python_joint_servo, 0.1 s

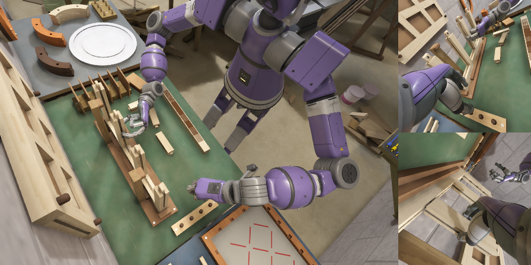R joints 33 54 -58 105 -93 -28 48, 509 -176 167, 99 -14 3, 14 99 -3, 27, tips 15 26 124, 24 68 125, 4 68 125, -10 43 55. L joints 53 57 -40 106 81 -64 -27, 454 204 183, 0 0 -100, -50 86 0, 46, tips 15 -16 125, 23 -77 126, 7 -77 125, -10 -40 66. Torso joints 497. Base. Camera 689 253 927, -45 -26 -85, -70 70 15
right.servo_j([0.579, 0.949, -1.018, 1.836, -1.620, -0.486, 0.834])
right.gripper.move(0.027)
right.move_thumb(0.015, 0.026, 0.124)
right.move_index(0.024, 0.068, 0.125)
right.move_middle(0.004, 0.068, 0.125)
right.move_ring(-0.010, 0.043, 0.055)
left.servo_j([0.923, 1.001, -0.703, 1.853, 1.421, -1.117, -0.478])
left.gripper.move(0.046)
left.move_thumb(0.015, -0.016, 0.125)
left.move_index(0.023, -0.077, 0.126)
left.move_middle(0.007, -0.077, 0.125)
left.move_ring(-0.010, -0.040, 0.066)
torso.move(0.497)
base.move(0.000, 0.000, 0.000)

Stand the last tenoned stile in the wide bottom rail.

right.servo_j([0.579, 0.935, -1.038, 1.797, -1.674, -0.503, 0.882])
right.gripper.move(0.012)
right.move_thumb(0.020, 0.068, 0.103)
right.move_index(0.021, 0.044, 0.117)
right.move_middle(0.005, 0.045, 0.115)
right.move_ring(-0.010, 0.042, 0.056)
left.servo_j([0.925, 0.999, -0.704, 1.851, 1.420, -1.119, -0.478])
left.move_ring(-0.010, -0.040, 0.065)
